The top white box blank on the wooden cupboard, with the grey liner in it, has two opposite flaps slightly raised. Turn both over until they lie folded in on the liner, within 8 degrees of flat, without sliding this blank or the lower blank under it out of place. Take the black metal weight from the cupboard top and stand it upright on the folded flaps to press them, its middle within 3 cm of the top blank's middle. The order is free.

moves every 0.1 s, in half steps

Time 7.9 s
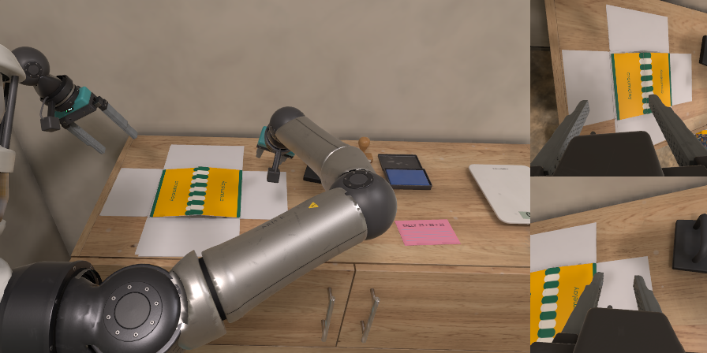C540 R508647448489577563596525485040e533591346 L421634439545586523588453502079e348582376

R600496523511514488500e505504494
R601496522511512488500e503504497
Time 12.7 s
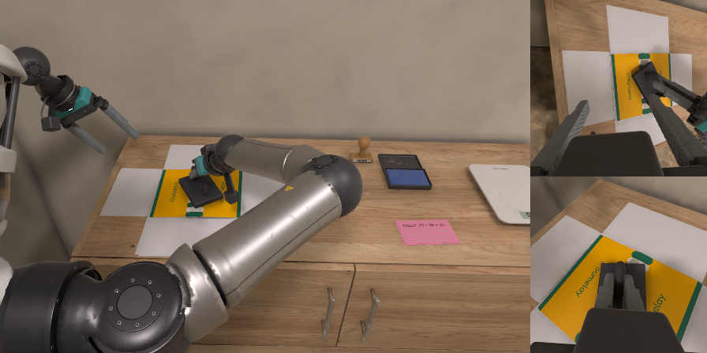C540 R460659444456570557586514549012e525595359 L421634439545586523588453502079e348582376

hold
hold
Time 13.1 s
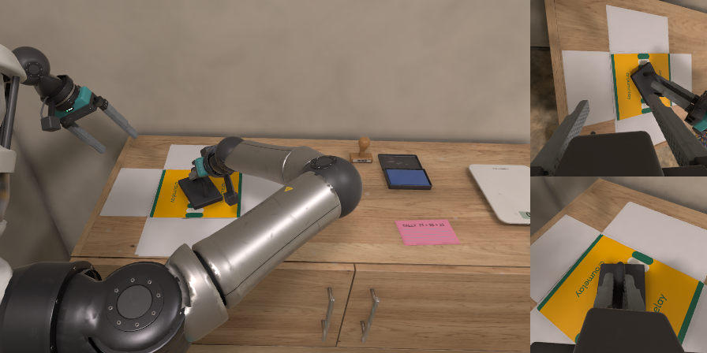C540 R460659445456569558586514549018e525595359 L421634439545586523588453502079e348582376

hold
hold
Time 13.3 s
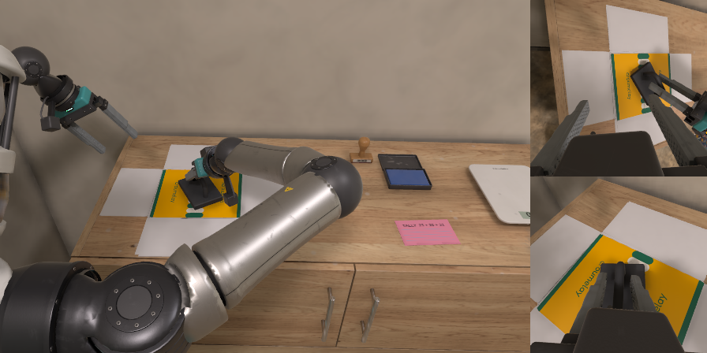C540 R460659444457569558586514549032e525595359 L421634439545586523588453502079e348582376

R503498495
R518472478
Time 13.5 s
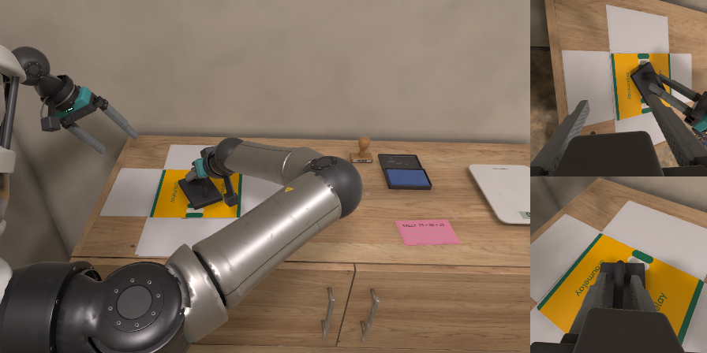C540 R460659444457569557586514549032e525595359 L421634439545586523588453502079e348582376

R533444458500500500540
R535426453500500500540
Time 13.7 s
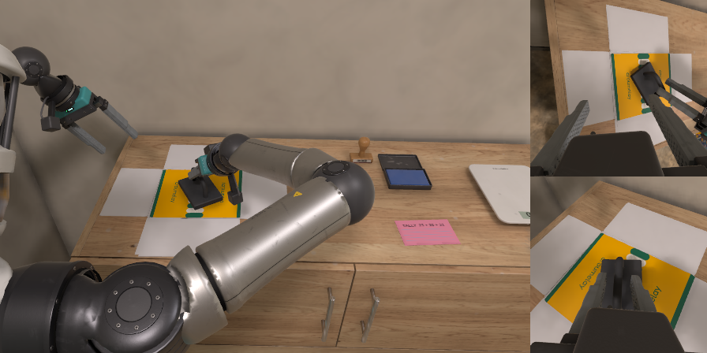C540 R464653440457569558586513548033e529593353 L421634439545586523588453502079e348582376

R530418461500498500540
R524414469500498500538e520476456
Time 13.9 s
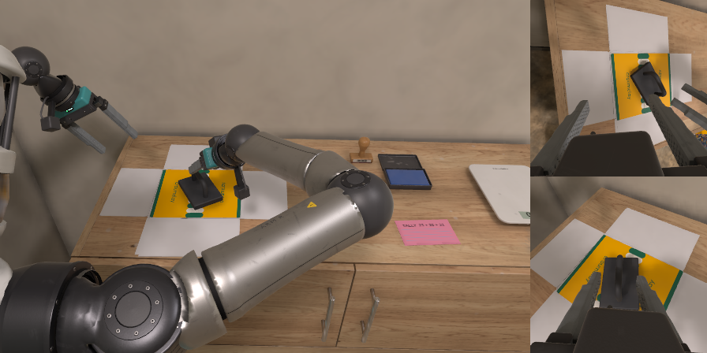C540 R467644435457569558586513549051e533592346 L421634439546586523588453502079e348582376

R519416473e514478464
R510448484
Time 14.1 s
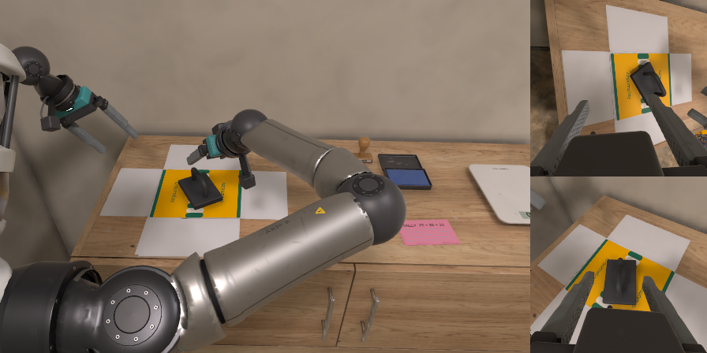C540 R470635432456569558586513549069e534589342 L421634439546586523588453502079e348582376

R503484495
hold
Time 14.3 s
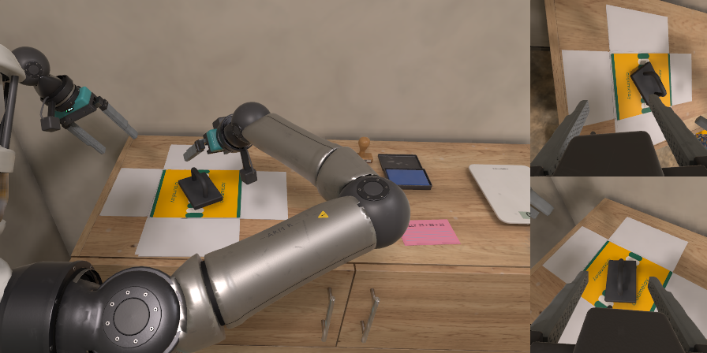C540 R470633431456569558586513549080e535589341 L421634439545586523588453502079e348582376

hold
hold
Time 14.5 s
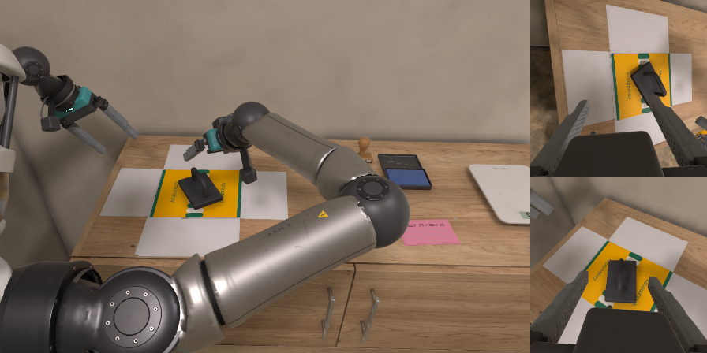C540 R470633431456569558586513549080e535589341 L421634439545586523588453502079e348582376

hold
hold
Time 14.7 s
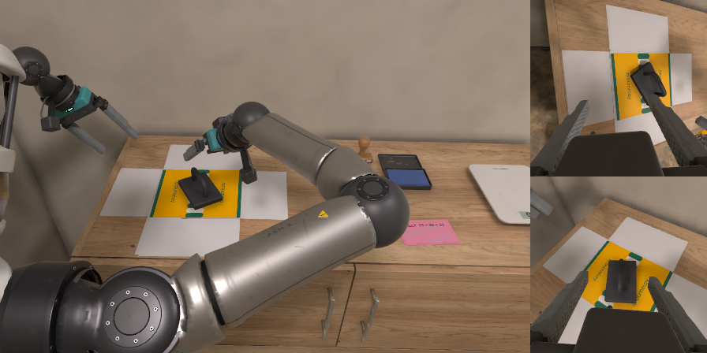C540 R470633431456569557586513549080e535589341 L421634439545586523588453502079e348582376

hold
hold
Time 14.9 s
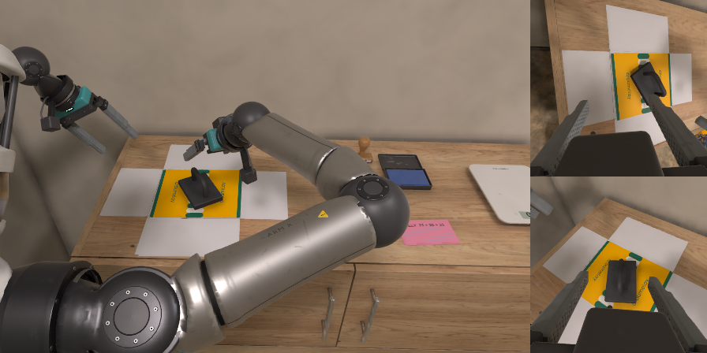C540 R470633431456569558586513549080e535589341 L421634439545586523588453502079e348582376

hold
hold
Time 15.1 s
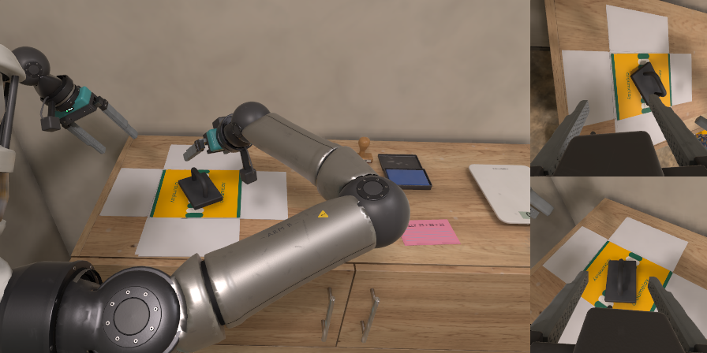C540 R470633431456569557586513549080e535589341 L421634439545586523588453502079e348582376

done
